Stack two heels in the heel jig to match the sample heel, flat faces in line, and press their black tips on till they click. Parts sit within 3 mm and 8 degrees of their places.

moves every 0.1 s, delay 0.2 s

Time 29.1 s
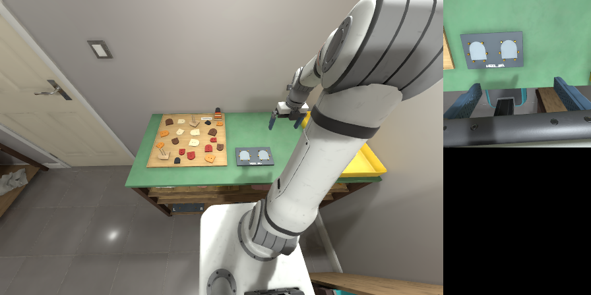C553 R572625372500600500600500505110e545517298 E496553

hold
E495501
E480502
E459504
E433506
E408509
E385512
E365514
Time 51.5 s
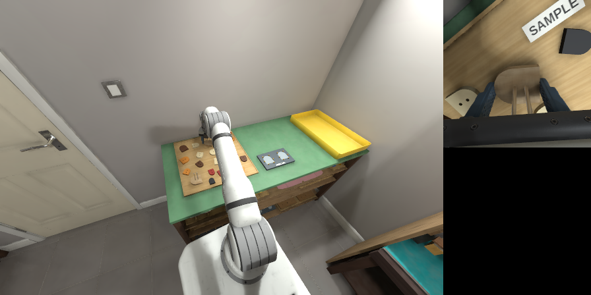C545 R477688451500600500599500484065e495587371 E475545

R538491492500504500500
R547494490500507500500
R551495489500510500500
R552496489500513500500
R552496489499514500500
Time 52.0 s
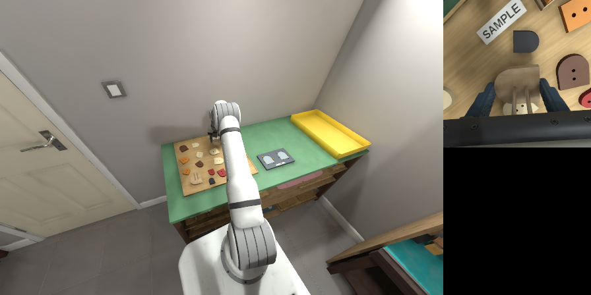C545 R495683447500600500597500476065e504577369 E475545

R552496489499515500500
R552496489500515500500
R553496489500514499500
R553496489500514499500
R552496489500515500500
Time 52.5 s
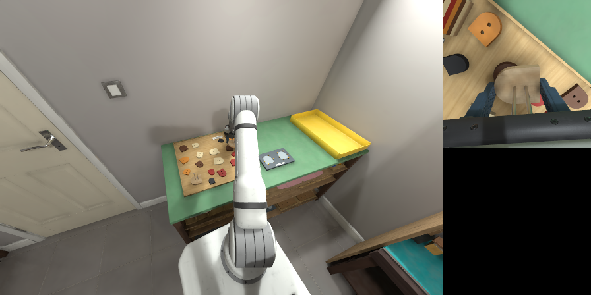C545 R523682441499600500587501451065e519569366 E475545

R552495489500515500500
R552496489500515500500
R552496489500514499500
R552496489499514499500
R552496489500515500500
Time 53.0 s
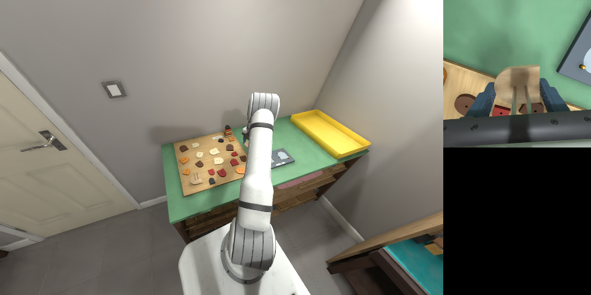C545 R551680435499600500570501429065e534565363 E475545

R552496489500515500500
R553495489500514500500
R552496489500514499500
R552497489500514499500
R549499490500511500500
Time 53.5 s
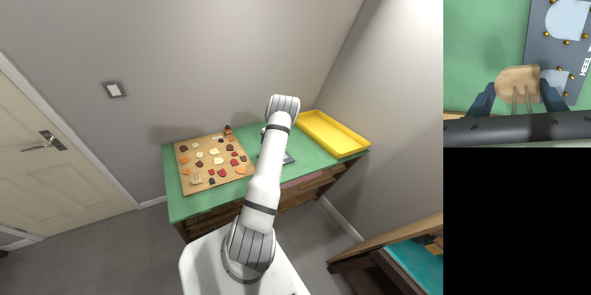C545 R579677429499600500549500413065e549565359 E475545

R545501491500508500500
R537502492
R529503493500502499500
R520504495
R512504498
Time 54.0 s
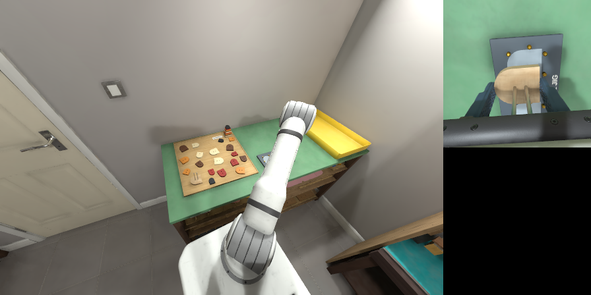C545 R602678424500600500535500406065e562569356 E475545

R506502499500500500500
hold
hold
hold
hold
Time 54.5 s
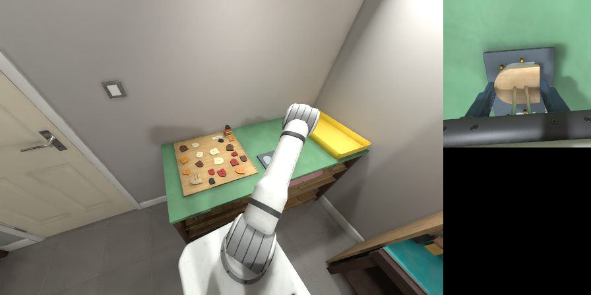C545 R607679422500600500534500406065e565572355 E475545

R497505499
R496510498
R496514498
R497514498500501500500
R498513499
R499510500
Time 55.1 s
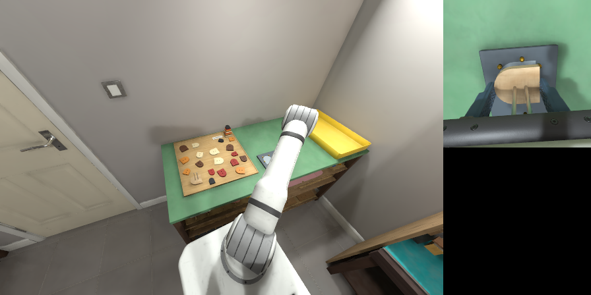C545 R606684422500600500534500406065e565573356 E475545

R500508500
R500507500
R500505500
R500504500
hold
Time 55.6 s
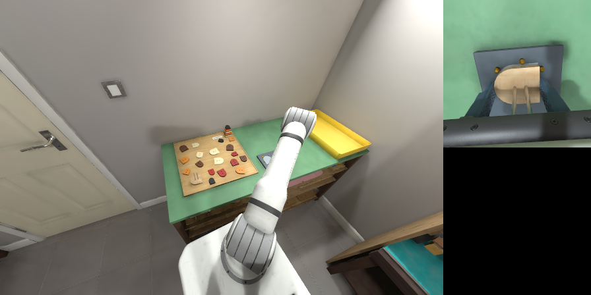C545 R605689422500600500534500406065e566576357 E475545

hold
hold
R500500499500500500511
hold
hold
hold
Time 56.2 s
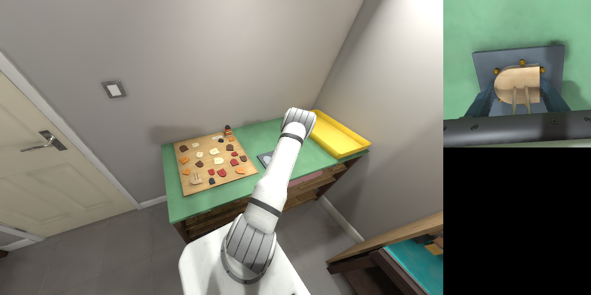C545 R605690421500600500534500406071e566577357 E475545

R500496500
R500490500
R495485498
R487484495
R474486491500498500500
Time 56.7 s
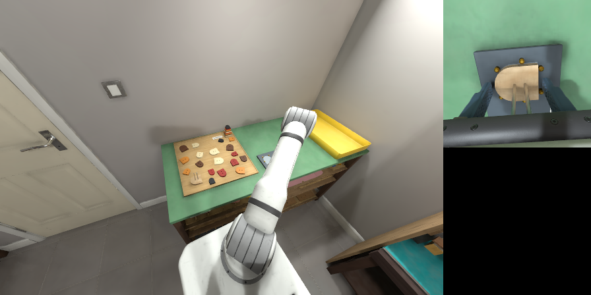C545 R605687421500600500534500406076e566575357 E475545

R462488487500496500500
R453490484500492500500
R449491482500488500500
R448491481500485501500
R448491481499483501500
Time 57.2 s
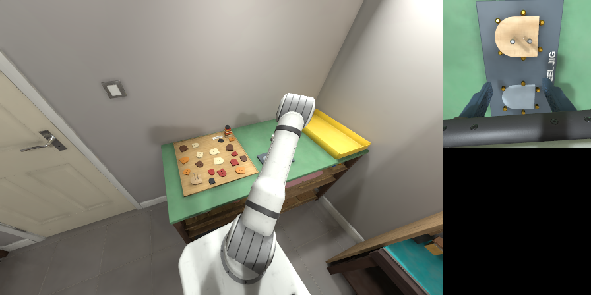C545 R587680415500600500542500409076e557562353 E475545

R448491482499482500500
R448492482500482500500
R448492481500482501500
R448492481500482501500
R448491482500482500500
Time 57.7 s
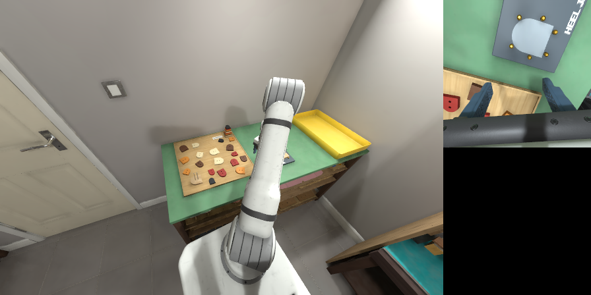C545 R559676405500600500568500427076e542548348 E475545

R448491482499482500500
R448491481499482500500
R448492481500482501500
R448492481500482501500
R448492481499482500500
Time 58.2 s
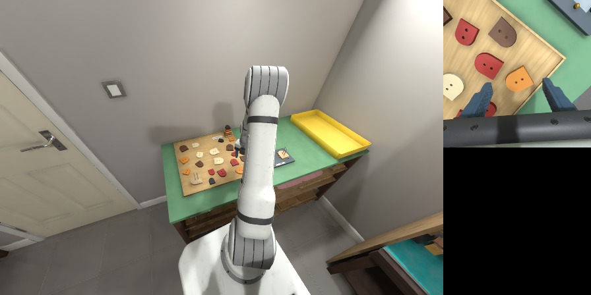C545 R531671396501600500589499454076e526539342 E475545

R448492482499482500500
R447493481500482501500
R448493481500482501500
R448494481500482501500
R447495482500482501500
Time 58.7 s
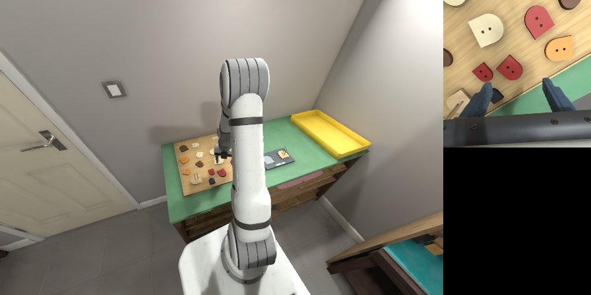C545 R502667386500600500599500486076e511533334 E475545

R447496481499482500500
R450499482499483500500
R455505485500486501500
R463514487500489501500
R471524490500492501500
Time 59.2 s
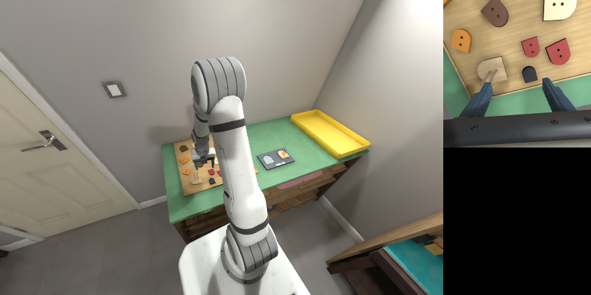C545 R475666376501600500598499519076e498531328 E475545

R480529493500495501500
R488530496500497500500
R494526498
R498518500
R500510500500500501500
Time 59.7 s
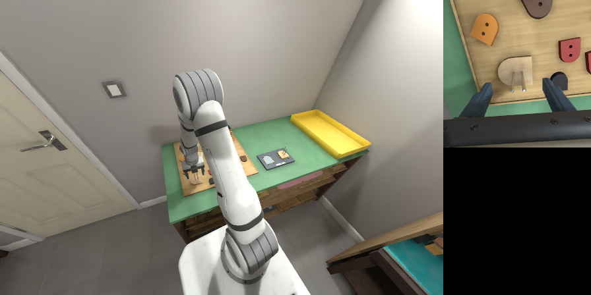C545 R463679372501600500595499530076e486538333 E475545

hold
hold
hold
R500508501
R499515501
